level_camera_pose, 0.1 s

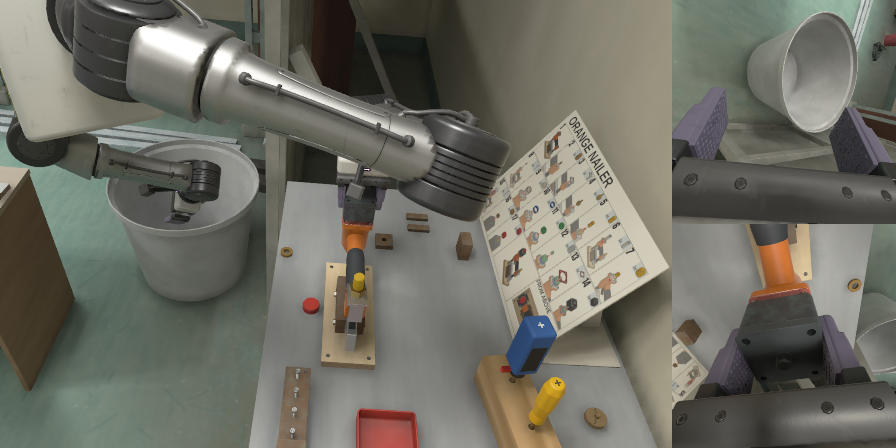R 96 658 796, 0 100 0, -100 0 2, 58. L -321 902 1042, -53 72 45, -3 -54 84, 94. Base. Camera 891, 5 67 74, 100 -8 0
R524664449500600500400500502058 L420725510447572545497446584094 B500500500

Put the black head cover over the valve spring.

R524666449500600500400500502048
